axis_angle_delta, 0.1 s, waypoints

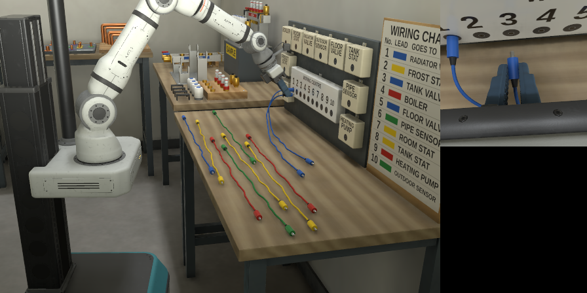R 701 242 130, 56 11 -82, 20 -98 0, 12. Base. Camera 417 -1463 526, 2 94 -33, 100 -2 0

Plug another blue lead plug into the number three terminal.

position: 1.5 0.3 0.1; rotation: -0.10 0.96 -0.27 0.1; gripper: 0.0
base: 0.1 0.0 0.0
